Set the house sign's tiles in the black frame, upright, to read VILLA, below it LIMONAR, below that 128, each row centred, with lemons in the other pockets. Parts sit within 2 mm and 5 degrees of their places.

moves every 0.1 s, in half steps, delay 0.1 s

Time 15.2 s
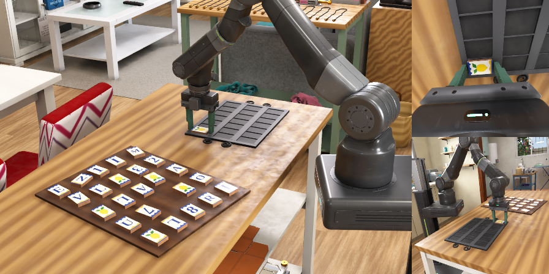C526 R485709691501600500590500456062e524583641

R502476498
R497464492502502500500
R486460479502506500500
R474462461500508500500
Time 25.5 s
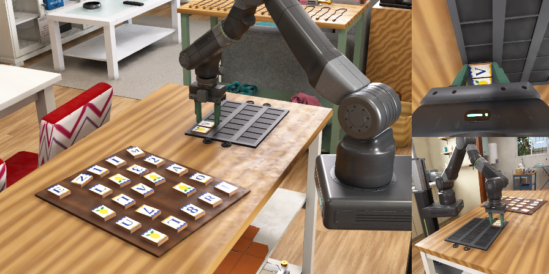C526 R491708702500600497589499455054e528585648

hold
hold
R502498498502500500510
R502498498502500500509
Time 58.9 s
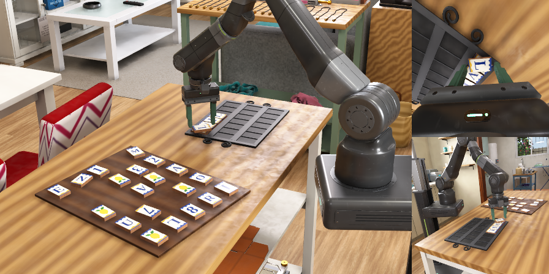C526 R486705690500600500403500474063e527579639

R502508498
R502504498
hold
hold
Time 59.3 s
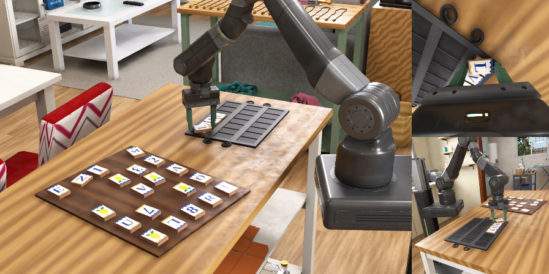C526 R486707690500600500403500474063e526581640

R500498498500500500478
hold
hold
hold
hold
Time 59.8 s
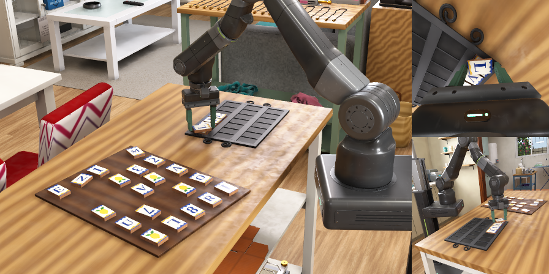C526 R486707690500600500403500474062e526581640

hold
R502496498
R502486498
R504476500500504500500
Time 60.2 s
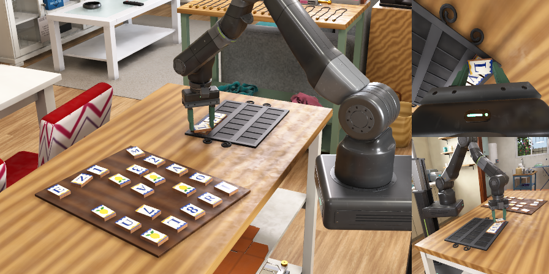C526 R486707690500600500403500474054e526581640

R511468515500516500500
R519466536500530500500
R530470561500536500500
R538478580500538500500
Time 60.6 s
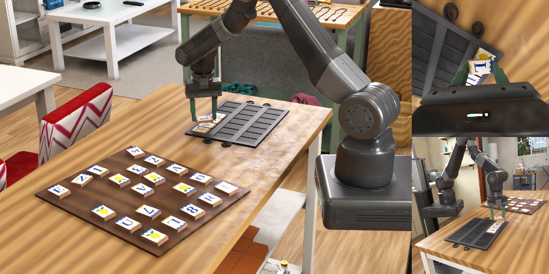C526 R489700696500600500401500490054e529578640

R545490591500538500500
R547500593500536500500
R542510584498536500500
R535518570498536500500
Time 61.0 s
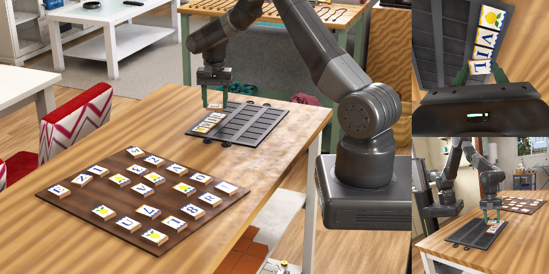C526 R498699716500600499402500518054e534582651

R527524549498534498500
R519524532498528498500
R510518519498520500500
R505510509498512500500
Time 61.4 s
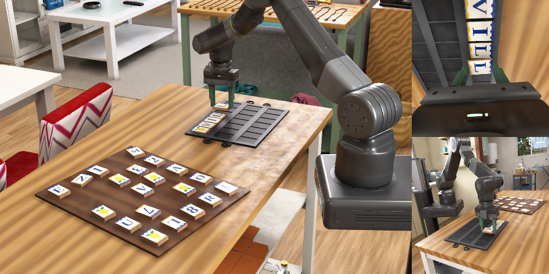C526 R503704726501600496409502541054e535590660

hold
R502500498500502500500
hold
hold
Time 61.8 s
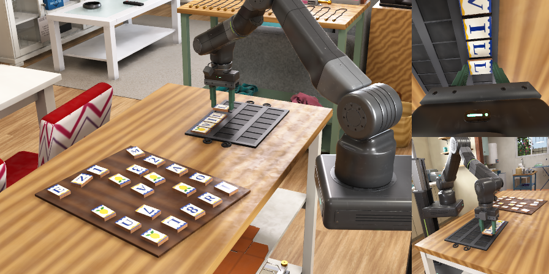C526 R503706727501600495410503544054e535592662

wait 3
R502508498
R502518498
R500516502
R500506504502498500500
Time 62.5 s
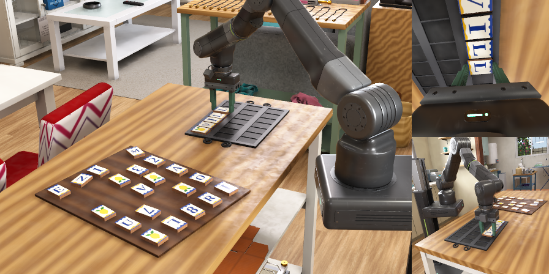C526 R504708727501600495410503544054e535593663

R502502500506498501500
R502502496510500503500
hold
R500498496502500500500
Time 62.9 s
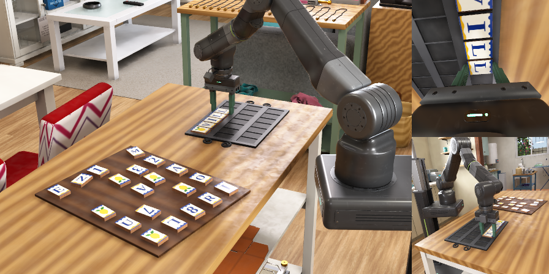C526 R503709727500600500410500544054e535592662

R500498498
hold
R502498498500500500510
R502498498500500500509
hold
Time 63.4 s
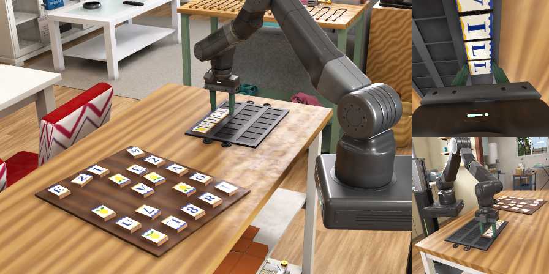C526 R503709727500600500410500544054e535592662

hold
R500496498
R500482498
R500468496
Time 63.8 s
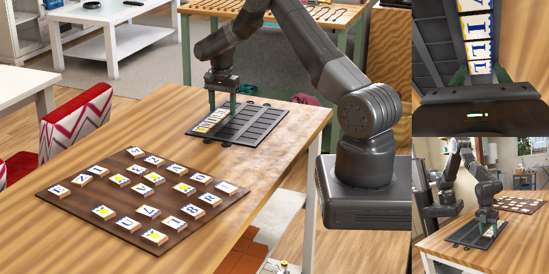C526 R503709727500600500410500544063e535592662

R498460484500502500500
R491460465500506500500
R481464442500506500500
R477472423500506500500
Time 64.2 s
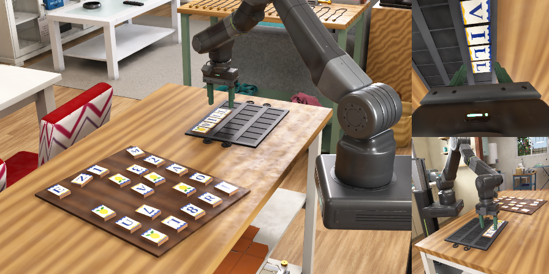C526 R502701722500600500411500546063e536587658

R471480407500506500500
R468486398500506500500
R468494394500506500500
R468498394500506500500
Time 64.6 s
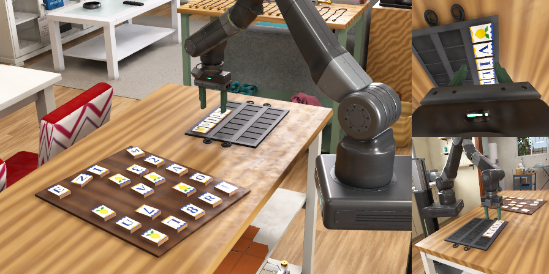C526 R495697701500600501414500550063e534578645

R466498394500506500500
R466498394500506500500
R468498394498506500500
R468498394498506502500
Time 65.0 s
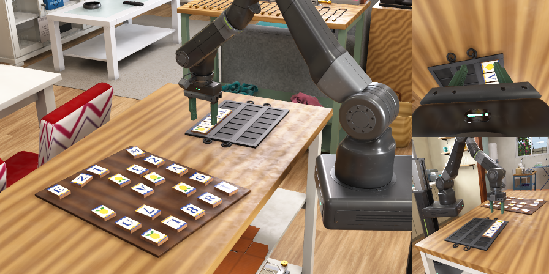C526 R487697678501600501416500554063e530572632

R468498394500506502500
R468498394500506500500
R466498394500506500500
R466498396498506500500
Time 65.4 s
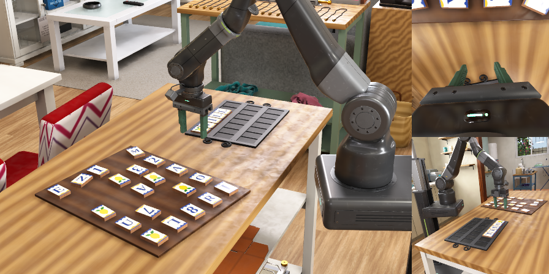C526 R479697655500600501419500558063e528569619

R469502401498506500500
R471506407500506502500
R476512419500506502500
R480518434
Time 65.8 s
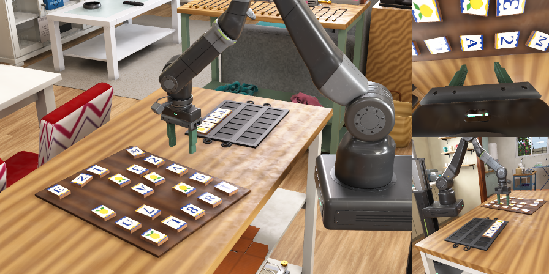C526 R472698634500600501422499562063e525568607

R485520452498504500500
R489518467500506500500
R496514482
R501510490
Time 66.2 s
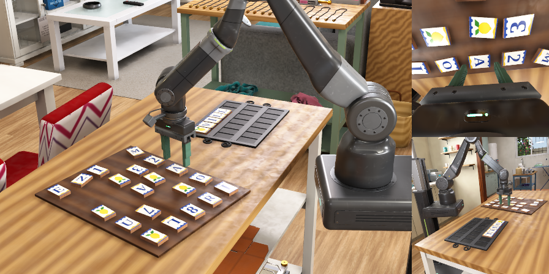C526 R469703625500600501424500565063e521571601

hold
hold
R500498500
hold
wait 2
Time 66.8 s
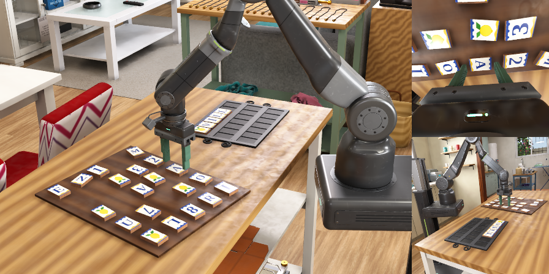C526 R469704624500600501424500565063e520571601

hold
R502498502
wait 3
R502512500
R502524500
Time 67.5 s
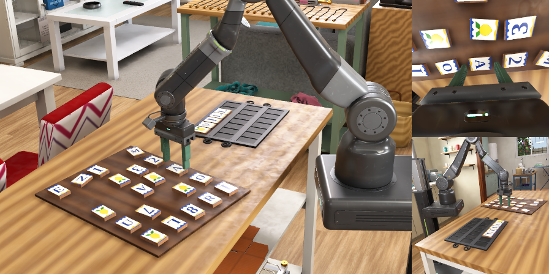C526 R468704624500600501424500565063e520571601

R502522500
R502514498
hold
hold
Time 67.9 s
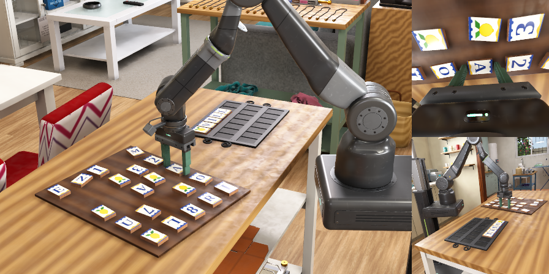C526 R469709624500600501424500565063e517574601

hold
R502500500500502500478
hold
hold
hold
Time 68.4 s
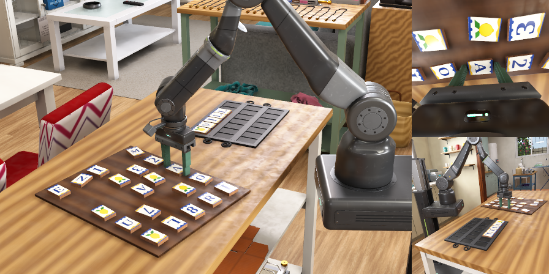C526 R469709624500600501424500566055e517574601

hold
hold
R500490500
R500478500
R505468509500498500500
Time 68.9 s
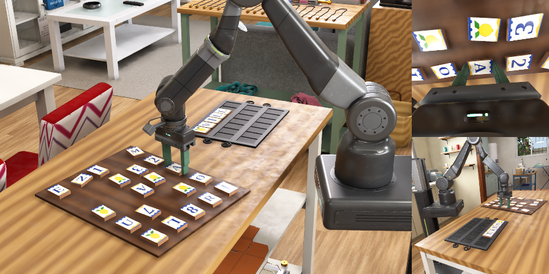C526 R468707624500600501424500565054e517574601

R512462523500496500500
R516464542500494500500
R524470563500494500500
R530478581500496500500
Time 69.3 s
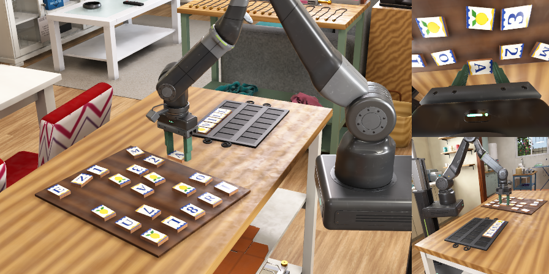C526 R471700631500600500422500563054e522570603

R535486596500496500500
R537494600500494500500
R537496600500494500500
R537498600500494500500
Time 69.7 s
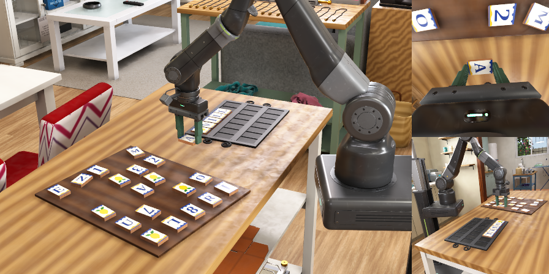C526 R478698652500600500420500560054e527568615

R536500602502494500500
R536498602502494500500
R537498600
R537498598500496500500
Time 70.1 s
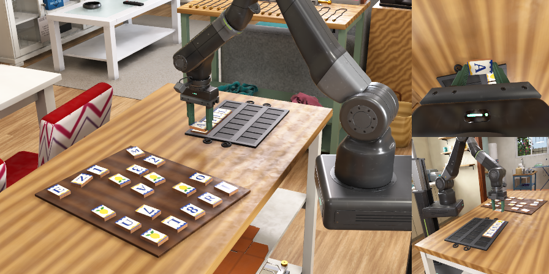C526 R486697675500600500417500556054e530571627

R537498600502494500500
R537498600502494500500
R539498598500494498500
R537498600502494500500
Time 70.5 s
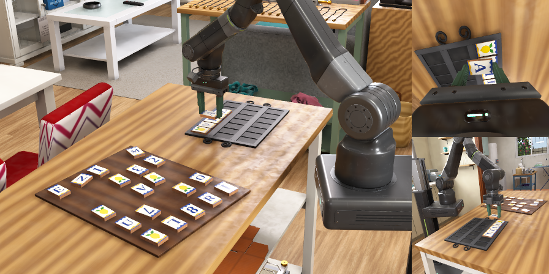C526 R494698697500600500415500553054e533575640

R537498600502496500500
R537500596500496500500
R533504592500494500500
R530512581498494500500
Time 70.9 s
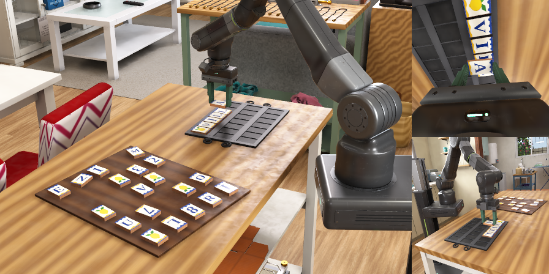C526 R502698719500600499413500549054e536582653

R526518567498494500500
R521522552498496500500
R514524538498496500500
R510520523
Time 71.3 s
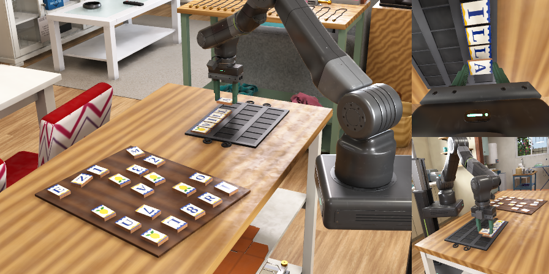C526 R507703734500600497411502546054e538591663

R507514511500498500500
R504506502
hold
hold
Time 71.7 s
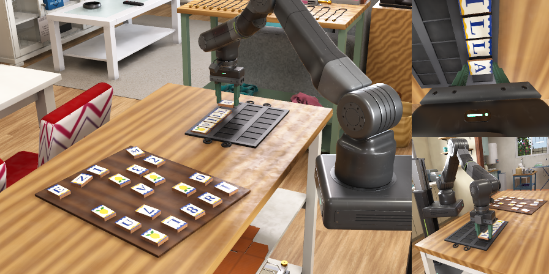C526 R508706736501600497411502545054e538595667

hold
hold
hold
R500498496
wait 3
R502508498498500500500
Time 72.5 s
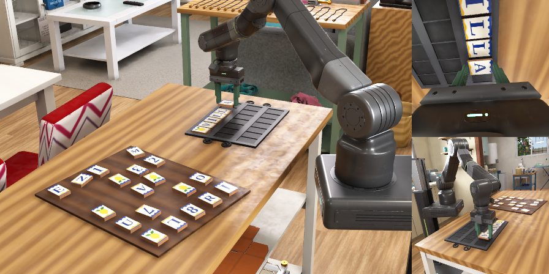C526 R508706736501600497411502545054e538595667

R502520500
R502518502500500500500
R500508502504500500500
R500502500508500501500
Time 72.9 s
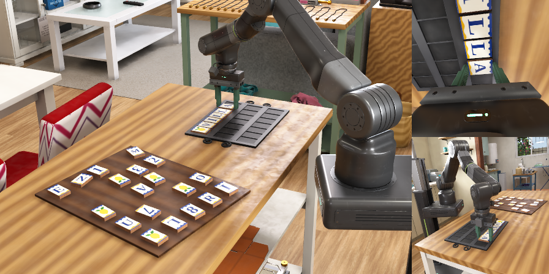C526 R508709736501600496411503545054e537598668

R502500496508500501500
R502500496
hold
hold
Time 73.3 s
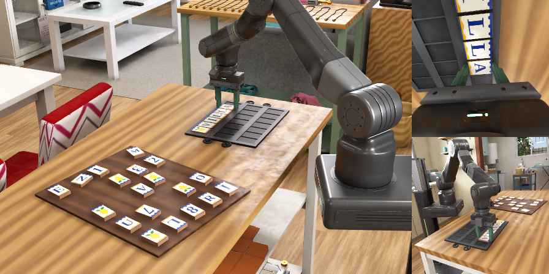C526 R508710736500600500411500545054e537596667

R502498498502500500510
R502498498502500500509
R500498498500500500500
hold
hold
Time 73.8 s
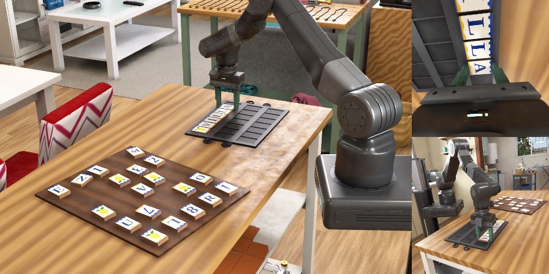C526 R508710736500600501411500545054e537596667

R502498498
R502490498
R502476498
R501464490500502500500
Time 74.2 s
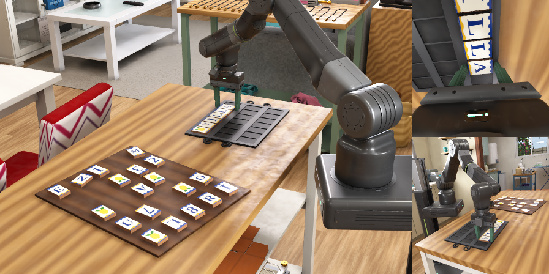C526 R508709736500600501411500545063e537596667

R497458474500504500500
R490460453500504500500
R484466432500504500500
R482476414500504500500
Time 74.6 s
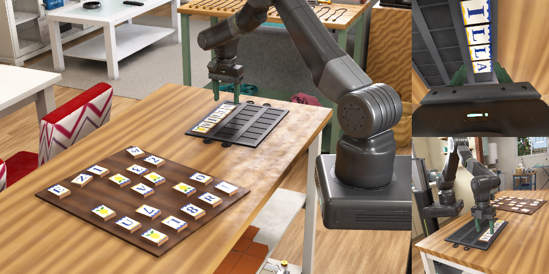C526 R507701731500600501412500547063e538589661

R479484402500504500500
R476490395500504500500
R476494393500506502500
R478496393
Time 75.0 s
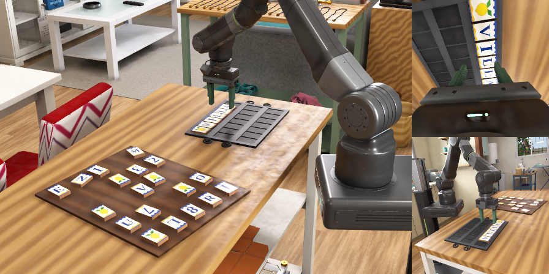C526 R502698710501600501413500549063e536578649

R478498393498504500500
R476498393498506500500
R476498393
R476498393500504500500
